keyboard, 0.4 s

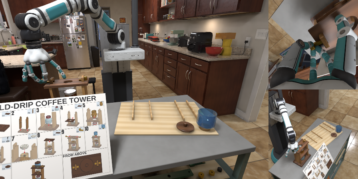R -439 223 700, 0 100 3, 22 3 -97, 9, tips 0 -12 146, 88 -28 145, 8 10 146, -7 10 146, -89 -29 145. Base. Camera 502, -1 37 93, 100 2 0

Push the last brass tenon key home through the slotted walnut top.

> d17 f1 w3 x9
